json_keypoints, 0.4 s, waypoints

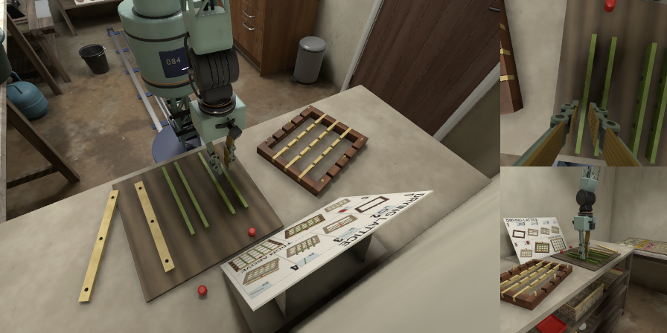R 682 -53 55, 0 0 -100, 1 -100 0, 22. Camera 1128 -228 680, -51 32 -80, 49 87 3
{"arm": {"points": [682.0, -52.6, 174.9, 681.6, -31.7, 54.9, 681.9, -73.8, 55.0]}}

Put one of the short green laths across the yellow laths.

{"arm": {"points": [681.9, -52.8, 159.0, 682.0, -32.0, 39.0, 682.3, -74.1, 39.1]}}
